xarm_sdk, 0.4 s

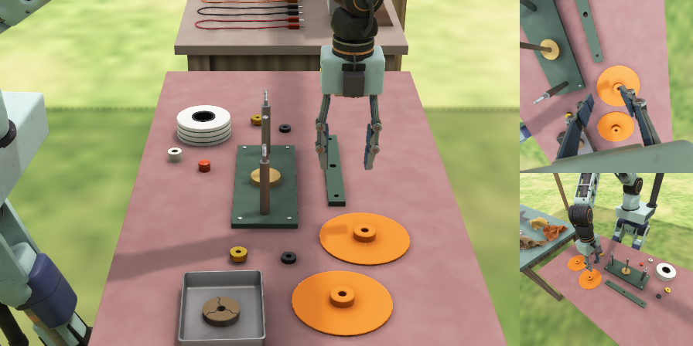R 612 122 145, -1 0 -100, 100 6 -1, 60. Base. Camera 570 -1074 805, -7 86 -50, 100 8 -1
arm.set_servo_cartesian([612.2, 122.0, 145.2, -179.7, 0.0, 93.5])
arm.set_gripper_position(371)
base.move(0.0, 0.0, 0.0)

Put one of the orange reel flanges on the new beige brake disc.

arm.set_servo_cartesian([646.2, 92.7, 73.2, -180.1, 0.2, 93.5])
base.move(-0.1, -0.1, 0.0)
